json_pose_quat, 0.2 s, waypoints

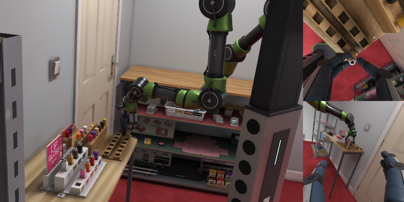R 469 -91 113, -3 100 2, 90 2 43, 126, tips 0 -75 146, 12 74 147, -12 74 147. L 421 351 60, 0 0 -100, 100 -5 0, 14, tips 0 17 146, 12 -15 148, -12 -14 147. Base. Camera -835 1248 705, 74 -60 -31, -61 -79 10
{"right": {"position": [0.469, -0.091, 0.113], "rotation": [0.391, -0.366, -0.599, -0.596], "gripper": 0.126, "thumb": [0.000, -0.075, 0.146], "index": [0.012, 0.074, 0.147], "middle": [-0.012, 0.074, 0.147]}, "left": {"position": [0.421, 0.351, 0.060], "rotation": [0.001, -0.725, -0.689, 0.002], "gripper": 0.014, "thumb": [0.000, 0.017, 0.146], "index": [0.012, -0.015, 0.148], "middle": [-0.012, -0.014, 0.147]}, "base": [0.000, 0.000, 0.000]}

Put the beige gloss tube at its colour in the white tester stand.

{"left": {"position": [0.421, 0.351, 0.059], "gripper": 0.000, "thumb": [0.000, 0.003, 0.139], "index": [0.012, -0.003, 0.142], "middle": [-0.012, -0.003, 0.142]}}
